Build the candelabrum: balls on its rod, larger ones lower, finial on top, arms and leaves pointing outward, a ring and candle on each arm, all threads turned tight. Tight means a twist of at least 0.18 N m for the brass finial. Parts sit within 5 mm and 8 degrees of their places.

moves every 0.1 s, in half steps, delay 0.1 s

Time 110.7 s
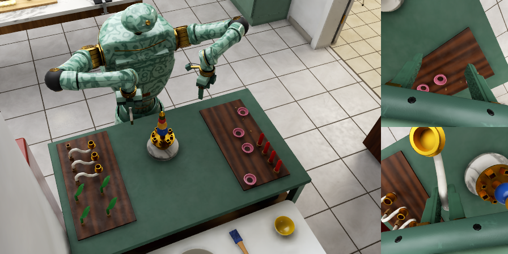C550 R450823536499600502598500519012e378771534 L536817566500600499540501592070e575766628

L581534568503466499500
L580532565503468499500
R500498500 L579534567503468499500
L579534567501466498500
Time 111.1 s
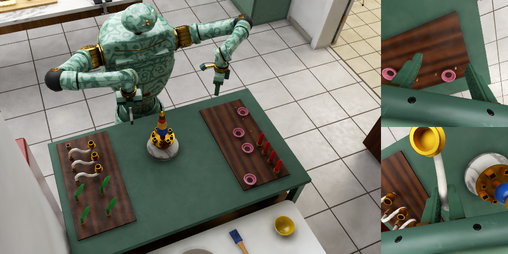C550 R450823536499600502598500519012e378771534 L554824580500600500516500599070e582776647

L579532563501468498500
L561526551501476498500e504558554
L542518534503484499500e502544539
L522510517503490499500
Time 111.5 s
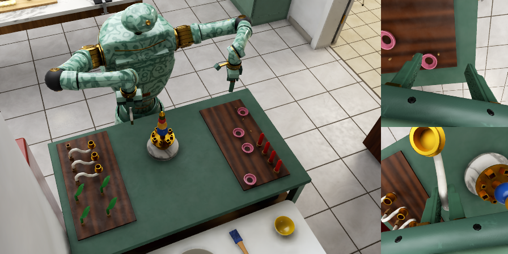C550 R450823536499600502598500519012e378771534 L570831593500600499493501600070e585789663

L508502507
hold
hold
R499500502 L500500500
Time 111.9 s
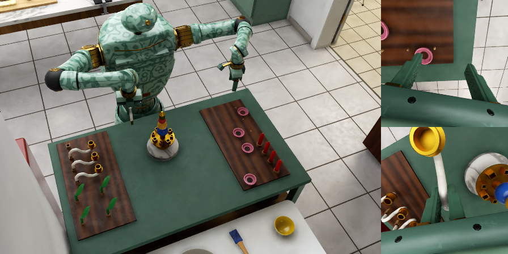C550 R450823536499600502598500519012e378771534 L572832595500600500488500599070e584792665

R500510500e502514494 L500510500e503520497
R501528498e502534488 L500528500e505548491
R501544498502500501500e504552482 L501544498502500501500e507568490
R501550498e502558480 L503550499e507572490
